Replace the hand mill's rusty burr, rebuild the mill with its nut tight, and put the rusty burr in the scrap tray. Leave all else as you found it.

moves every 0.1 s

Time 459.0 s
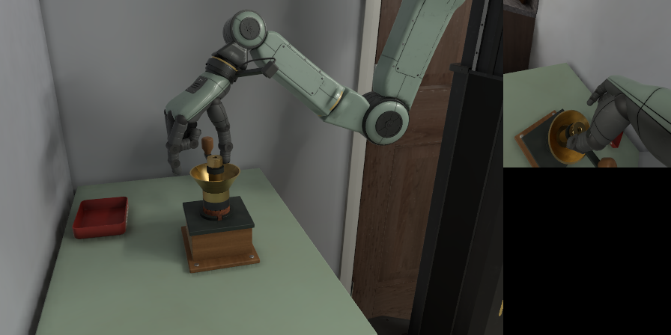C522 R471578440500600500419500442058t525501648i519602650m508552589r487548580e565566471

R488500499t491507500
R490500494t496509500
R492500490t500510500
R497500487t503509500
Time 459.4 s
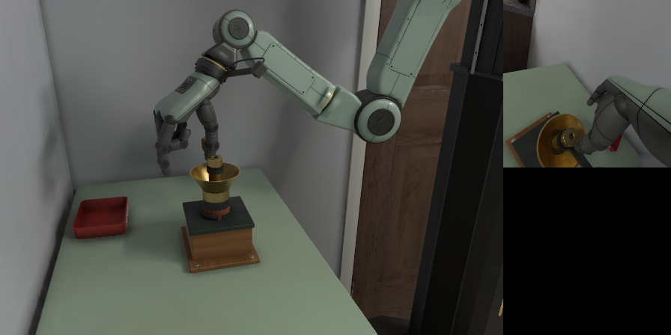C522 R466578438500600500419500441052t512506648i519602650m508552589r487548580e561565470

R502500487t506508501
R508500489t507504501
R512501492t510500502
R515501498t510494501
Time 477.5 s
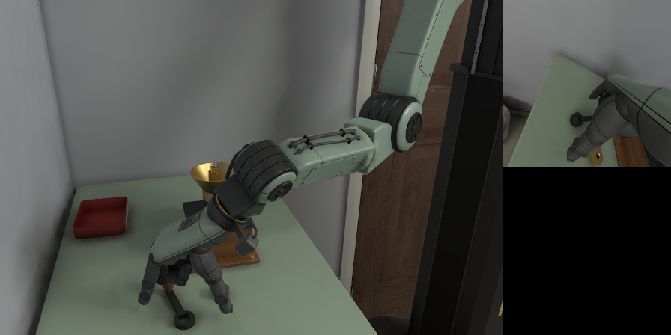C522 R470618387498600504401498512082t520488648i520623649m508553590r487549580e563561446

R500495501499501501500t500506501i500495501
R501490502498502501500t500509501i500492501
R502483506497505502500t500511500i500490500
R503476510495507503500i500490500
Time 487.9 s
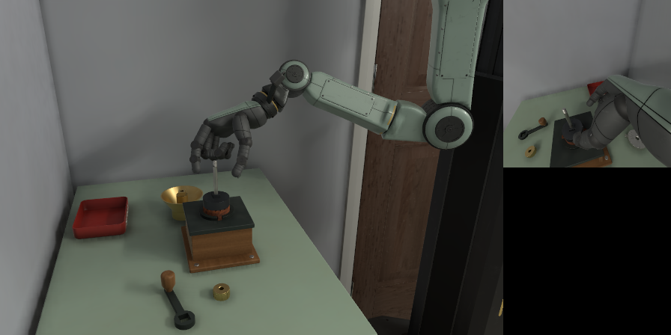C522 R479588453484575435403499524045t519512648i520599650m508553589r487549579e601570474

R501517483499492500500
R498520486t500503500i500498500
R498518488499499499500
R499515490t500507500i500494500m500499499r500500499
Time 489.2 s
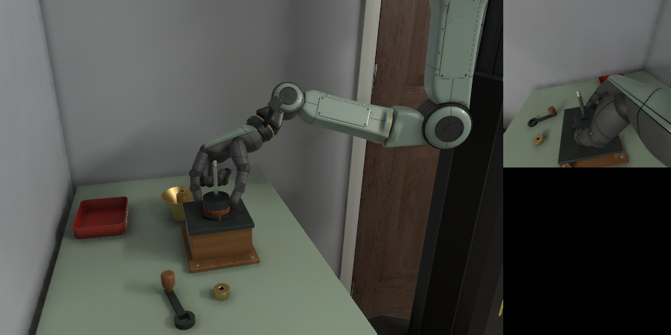C522 R479599445489574433401500516034t519519649i520592650m508552590r487549580e601570474

Rt500504500i500495500
Rt500499500i500495500
Ri500495500
Rt501505499m500500499r500500499
Rt501512499i501491499m500500496r500500496
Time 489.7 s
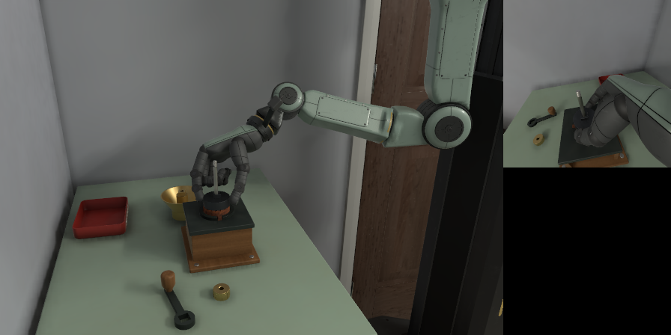C522 R479599445489574434401500516032t519519649i520588650m508552590r487549580e601570474

Rt501517497i502487497
R500497500t501516498i502487497m500500496r500500496
R500492500t501517498i502484497m500500496r500500497
R499482500m500500496r500500497
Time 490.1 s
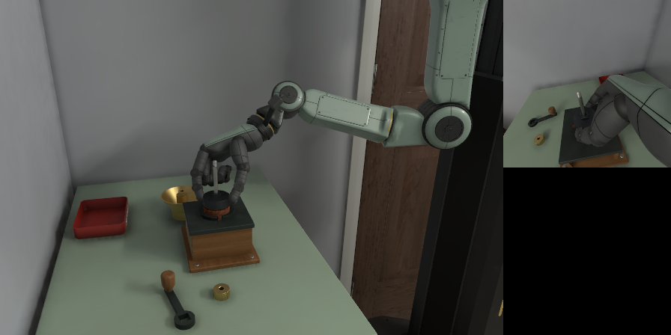C522 R479598445489574434401500516029t519522649i520588650m508552584r487549575e601570474

R500473501m500500496r500500497
R500466501m500500496r500501497
R500463500
R500464500m500500496r500501497
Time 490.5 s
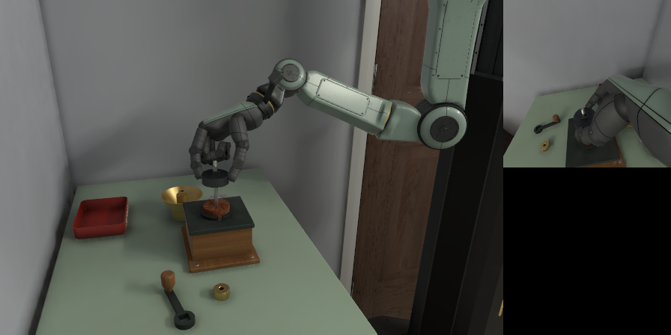C522 R479584445489574434401500517029t519522649i519588650m508552579r487549571e598570475

R500467501
R500474500m500501498r500501497
R500483500
R500492500
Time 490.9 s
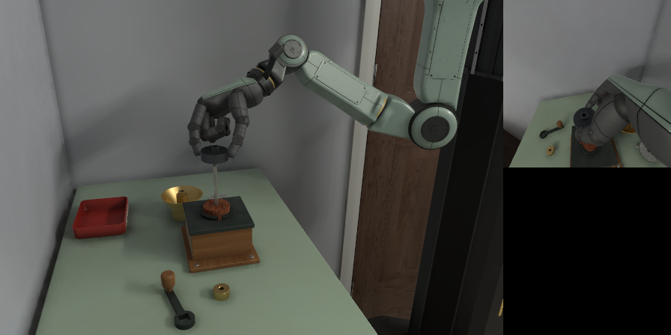C522 R479573445489574434401500516030t519522649i519588650m508553576r487551568e593570475

Rm500501499r500501499
hold
hold
R494498496500499500500
R486498492500497500500
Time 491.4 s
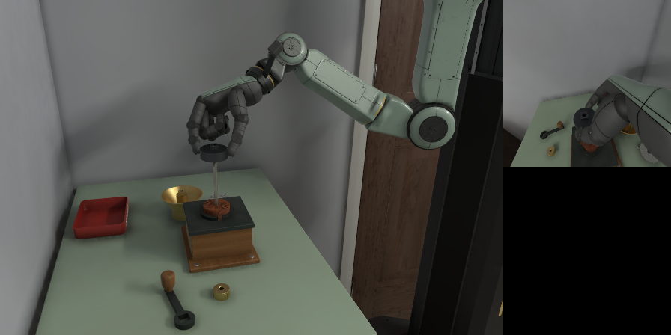C522 R478573444490574433401500516030t519522649i519588650m508554576r487551567e592570475

R475502485500495500500
R466509479500493500500
R462517476500492500500
R463524477500492500500
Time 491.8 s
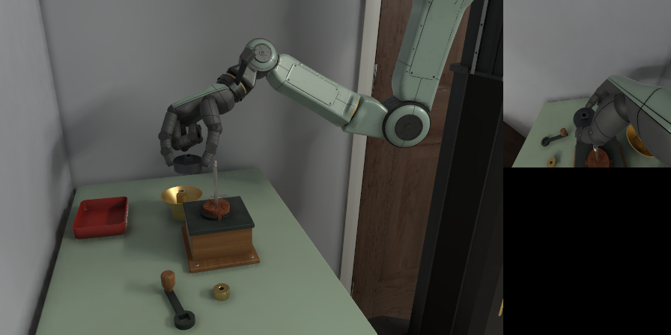C522 R465577436497574433400501506030t519522649i519588650m508554576r487551567e577569475

R466530478500492500500
R468533480500493501500
R470536482500493501500
R472537483500493500500
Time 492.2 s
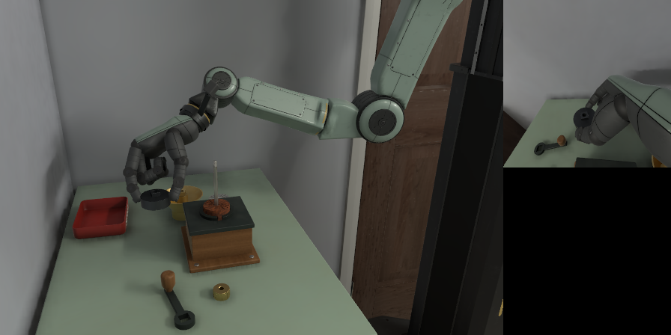C522 R450592426506574433400501493030t519522649i519588650m508554576r487551567e562566474

R476536486500493500500
R480535488500494501500
R483534490500495501500
R486533492501495501500
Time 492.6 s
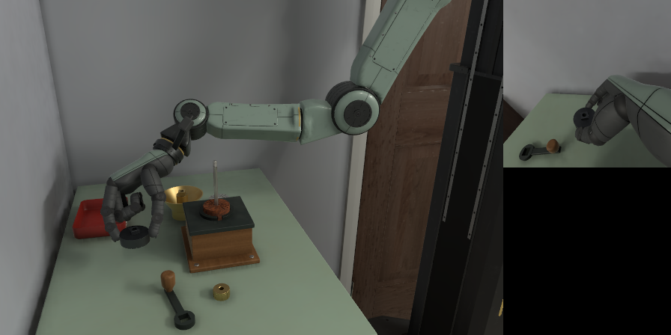C522 R441608420513573433402502482030t519522649i519588650m508554576r487551567e549560473

R489531494501495501500
R493526497500496500500
R497520499500498500500
R499515500
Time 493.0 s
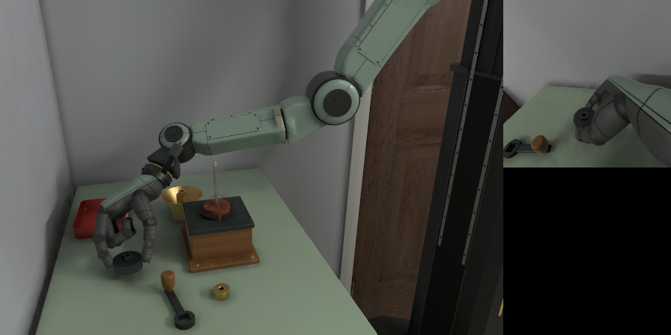C522 R438620419518573434403502476030t519522649i519588650m508554576r487551567e539555472

R500512500t502512498i501489498
R500507500t500503500i500497500
R500504500t500499500i500501500
hold
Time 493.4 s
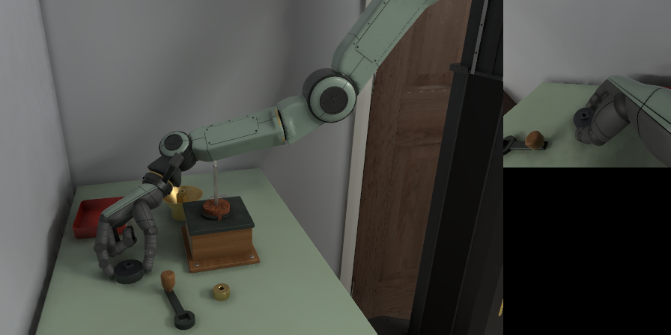C522 R438623418517574435403501476032t518520649i519589650m508554576r487551567e537554472

R501500501i500501500
Rt500499500
Rt500497500i500503500
Rt501494500i501507500m500499505r500498504
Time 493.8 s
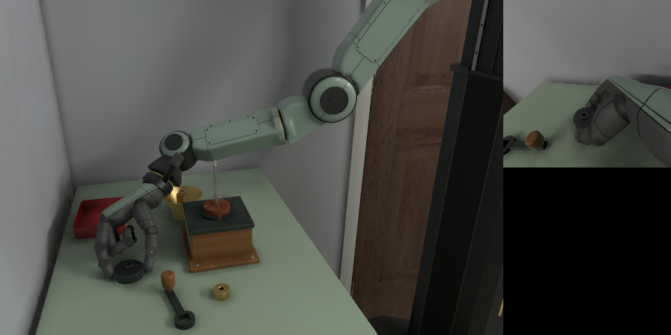C522 R438623419517574435403501476034t518519649i519591650m508554576r487551567e537554472

Rt501493500i501510500m500499507r500497507
Ri500507500m500500507r500498509
Rm500500507r500499507
R500499501m500500506r500500505
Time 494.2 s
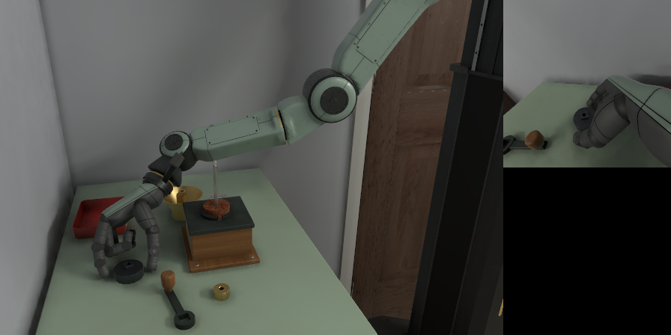C522 R438623419517574435403501476045t519513649i519600650m508553584r487549576e538554472

R499494505501501500500m500499505r500500503
R499487512501502500500
R500477521501504500500m500500502r500500501
R501469527501506500500
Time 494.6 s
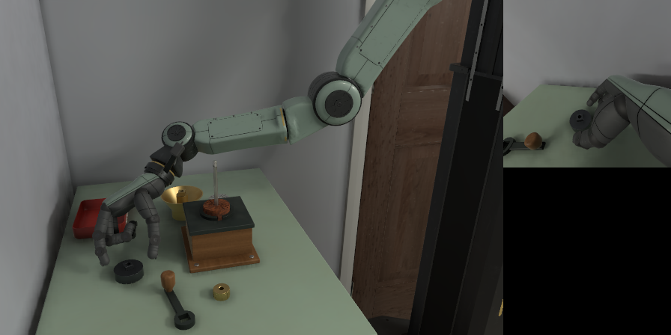C522 R438618424514575435402502480045t519512649i519600650m508552589r487549579e542557474

R505467529501507500500
R509466530501507500500
R515466530501507500500
R520467529501507500500
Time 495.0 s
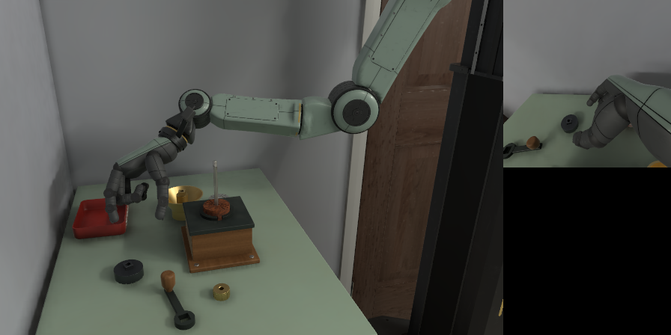C522 R441603437507576435400501491046t519512649i519600650m508553590r487549579e553562477

R526469528501507500500
R531471527501507500500
R537474525501507500500
R541478522501507500500
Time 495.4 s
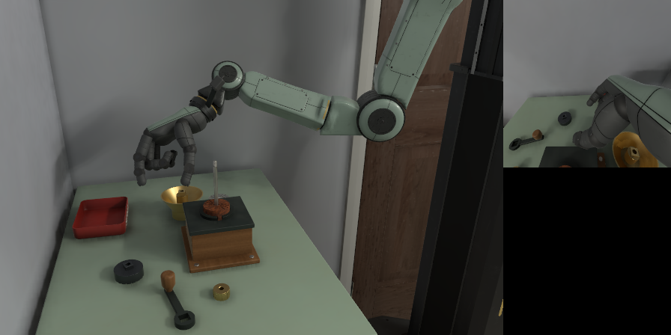C522 R454590449498577437400500503046t519512649i519600650m508553590r487549580e569568478

R545485517501507499500
R548493512501507499500
R545503503501506500500
R539514495501506500500
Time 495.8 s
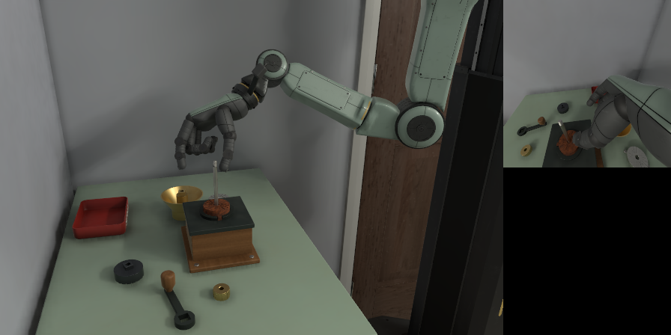C522 R474586455491579439401500515046t519512649i519600650m508553590r487549580e590570475

R526521490501505500500
R512522487500504500500
R503521487500502499500
R499522487500501499500
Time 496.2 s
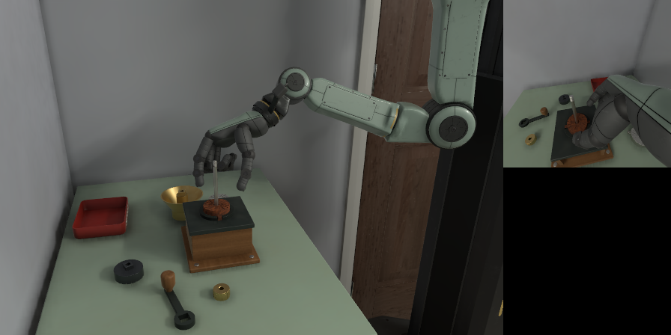C522 R481595450487579440402500521046t519512649i519600650m508553590r487549580e603570474

R498520487t500503500i500497500
R498516489t500502500i500499500
R498512492t501507500i501494500m500500498r500500499
R498507495t500502500i500498500m499500500r500500501
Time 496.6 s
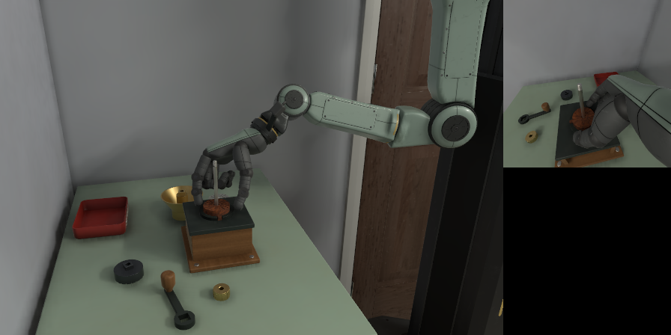C522 R480602445487579440402500522042t520515649i520598650m508553589r487549579e603570475

R499504498t500503500i500497500r500499500
Rt499500500i499500500m500500501r500500501
hold
hold
Ri500499500
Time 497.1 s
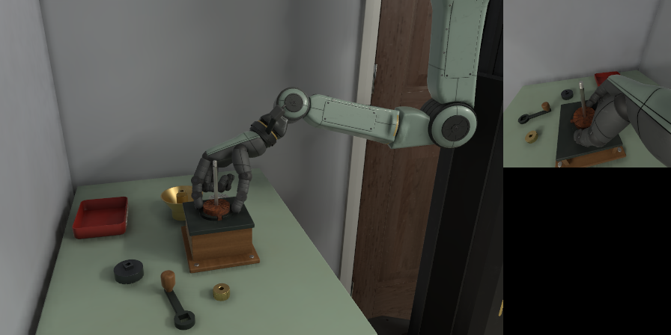C522 R480603444487579440402500522038t519517649i519596650m508553589r487548580e603570475

Rt500503500i500496500
Rt500504500i500495500
Rt500505500i500495500
Rt500499500i500494500
Rt500501500i500498500
Rt501508499i501491499m500500498r500500498
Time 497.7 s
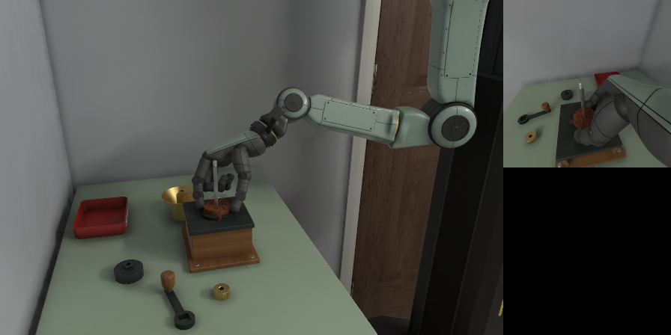C522 R479603445486579440402500522034t520519649i520592650m508553589r487548580e603570475

Rt501516497i502485497m500500496r500500496
Rt501519496i502481496
R501500499500500501500t500516497i502481496m500500496r500500496
R502499499501500503500t500517497i502478496m500500496r500500497
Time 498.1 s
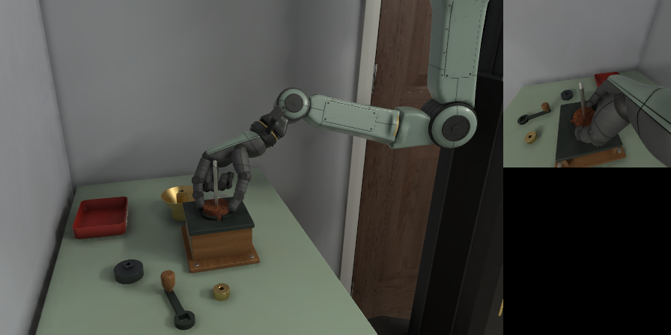C522 R479603445486579441402498522029t520524648i520591650m508553584r487549575e603570475

R502498499501500504500i502479496m500500496r500500497
R502497499501500504500m500500496r500500497
R501497500i503478496m500500496r500501497
R501497500
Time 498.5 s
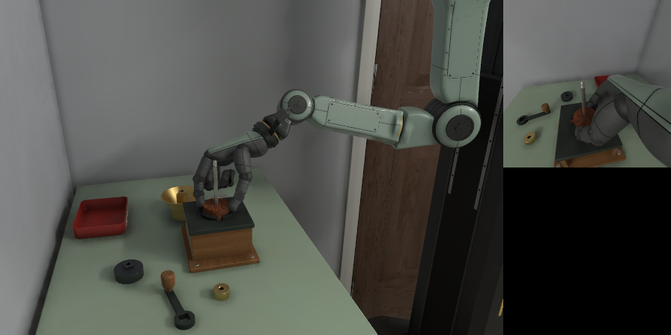C522 R480603444483579442402495521029t520524648i519591650m508553579r487549571e605570475

R501496500m500500497r500501497
R500495500499500499500
R500496500499500497500m500501498r500501497
R500496500499500497500
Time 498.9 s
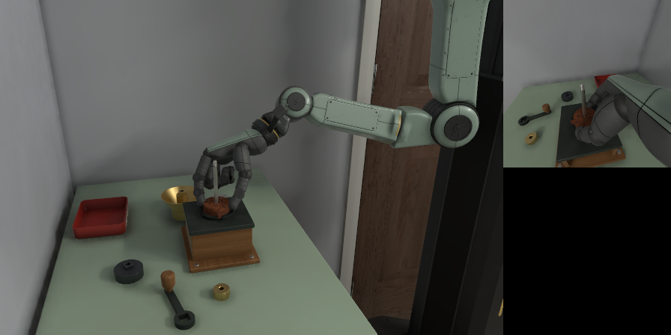C522 R480602444485579441402498522029t519524649i519590650m508554577r487550568e604570475

R499494500500500498500
R499491501500500498500m500500499r500501499
R499484501
R498476501
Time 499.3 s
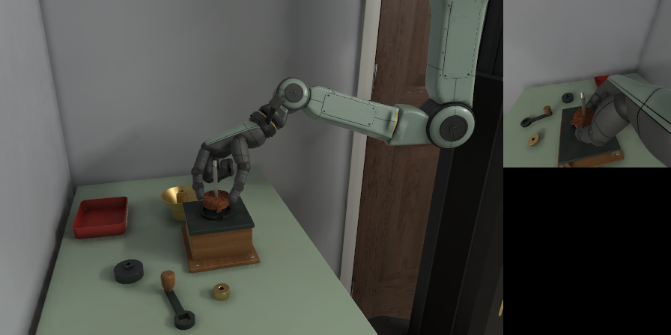C522 R479597445487579441402500522030t519523649i519590650m508554576r487551567e602570475

R499468500
R500464500
R500461501
R500461501
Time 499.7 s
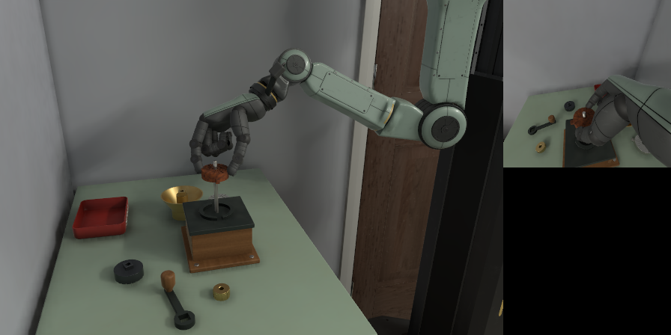C522 R479581445487579441402500522030t519523649i519589650m508554575r487551567e598570475

R500466500
R499474500
R500484500
R500493500
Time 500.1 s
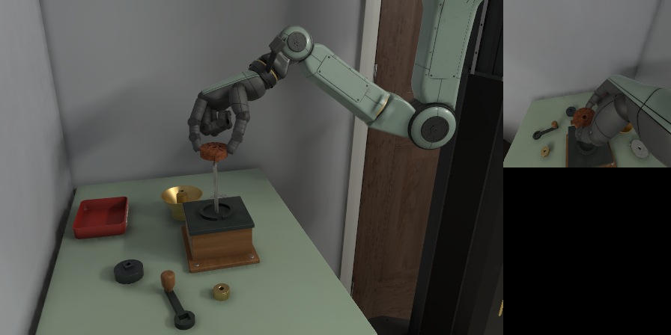C522 R479571445487580441402500522030t519523649i519589650m508554575r487551567e593570475

hold
hold
R493497503499502500500
R483494506499504500500
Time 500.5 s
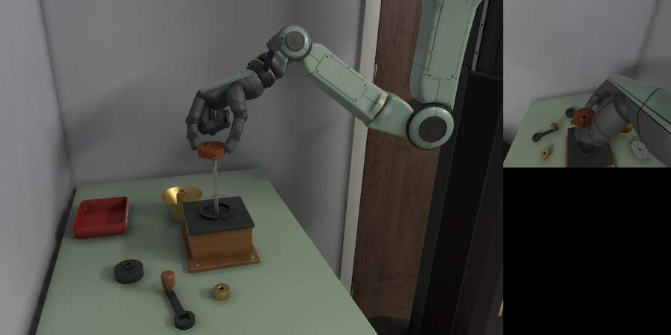C522 R477571445486579440403500524030t519523649i519589650m508554575r487551567e591570475

R470494509500507500500
R459496512501509500500
R453501513500511501500
R452507514500512501500
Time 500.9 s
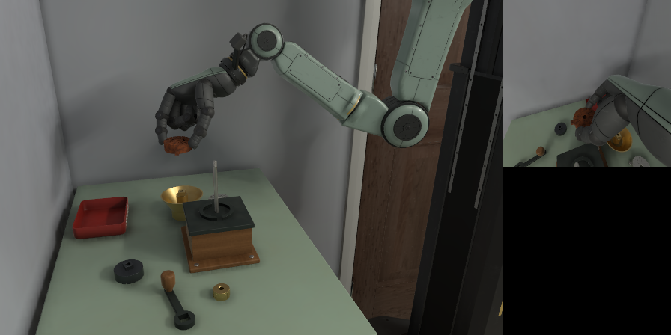C522 R458571451477579443407500537030t519523649i519589650m508554575r487551567e578569475

R453514514500512500500
R454518513500512501500
R456523513501512501500
R458526512501512501500
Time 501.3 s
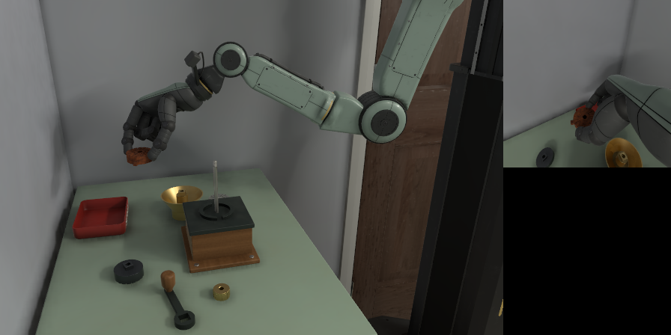C522 R438580457468579448415500552030t519523649i519589650m508554575r487551567e566567475

R459529511500512501500
R461531511500512501500
R463533511501512501500
R465535510501512501500
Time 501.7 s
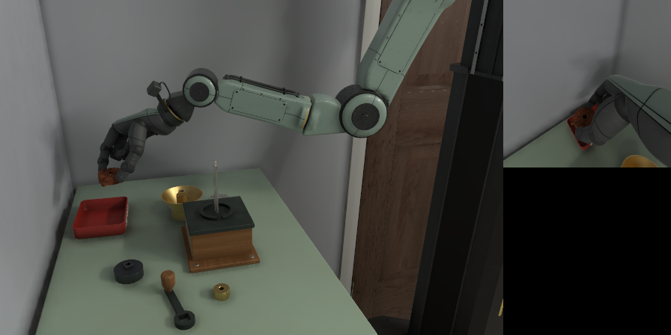C522 R420594462460579454425500566030t519523649i519589650m508554575r487551567e555563474

R470535508500511501500
R475533506500510501500
R483525505501508501500
R490517503501506501500
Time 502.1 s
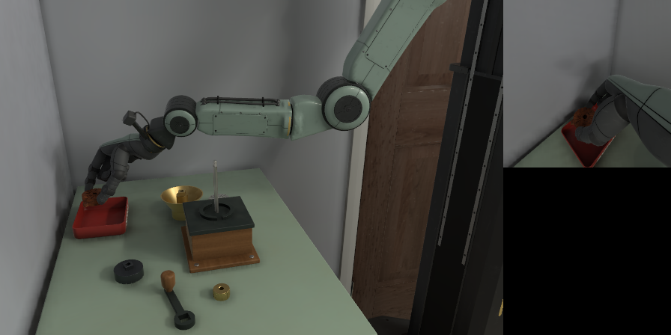C522 R410607465454579459434500575030t519523649i519589650m508554575r487551567e545559473

R494512502500504500500
R496507501500502500500
R499503501
R500501500501501500500
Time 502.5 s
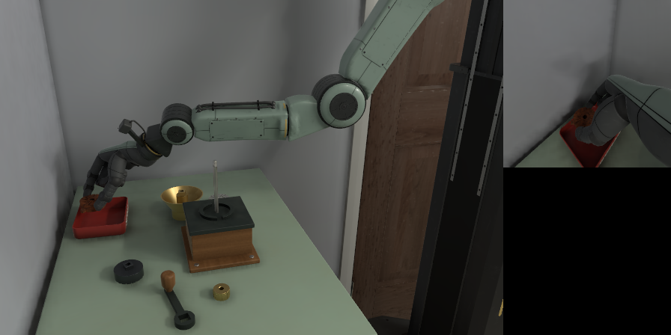C522 R408611465452579461436500577030t519523649i519589650m508554575r487551567e543557472

Rt503519496i503481496
hold
hold
R500503501500499500500
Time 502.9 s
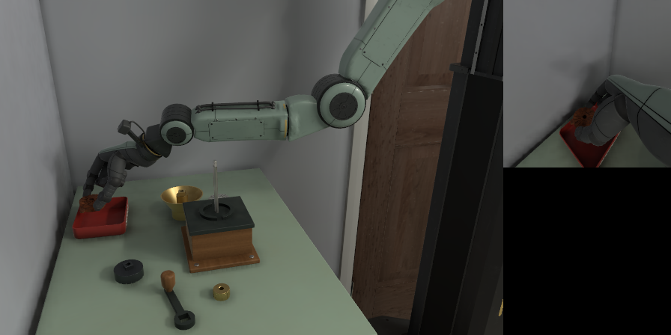C522 R408611465452579461436499577030t520523649i520589650m508554575r487551567e542557472

R500508501499497500500
R500514501499497500500
R499518501499497501500
R500518501
